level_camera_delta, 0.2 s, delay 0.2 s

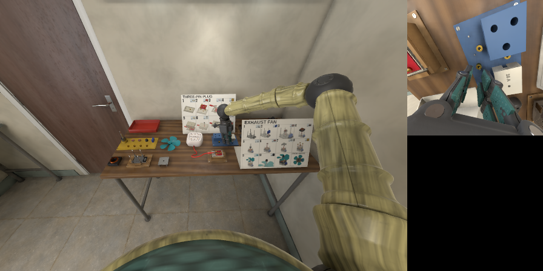R 166 661 705, 18 98 -11, 54 0 84, 21. Camera 709, 0 66 75, 100 0 0

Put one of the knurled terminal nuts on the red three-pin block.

R500515500500500500500
